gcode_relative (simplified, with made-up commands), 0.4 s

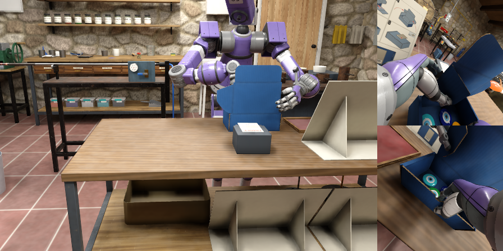R 481 -65 42, -12 0 -99, 97 20 -12, 0, tips 20 39 124, 28 52 125, 4 50 124, -12 46 120. L 625 35 137, 3 -93 -37, -100 -3 0, 80, tips 16 2 124, 21 -92 125, 4 -92 125, -12 -93 122. Base. Camera 1886 -407 416, -96 6 -29, 6 100 1

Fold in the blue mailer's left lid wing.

T1 M100 (thumb) -1.9 0.1 -0.3
T1 M100 (index) -0.1 -1.3 -0.8
T1 M100 (middle) -0.4 1.6 0.9
T2 G91 G1 X0.7 Y-0.4 Z-1.2 A0.0 B0.0 C0.0 S67.1
T2 M100 (thumb) -0.5 0.8 -0.4
T2 M100 (index) -0.1 12.5 0.0
T2 M100 (middle) 0.0 12.4 0.0
T2 M100 (ring) 0.0 12.5 0.0
